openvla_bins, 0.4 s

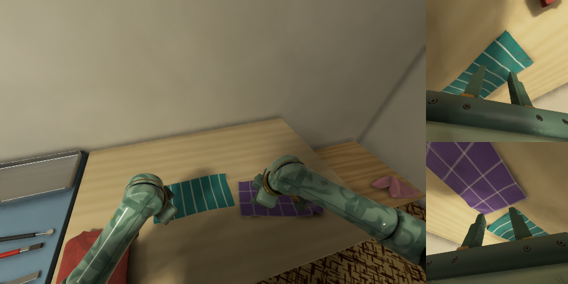R 146 172 607, -16 46 87, -43 76 -48, 43. L -150 202 572, -3 43 90, -74 -62 27, 41. Base. Head 0 42. Camera 1404, 0 -74 -67

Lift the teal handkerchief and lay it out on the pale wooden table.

145 128 136 111 163 164 108 142 120 145 111 100 88 110 128 128 128 128 128
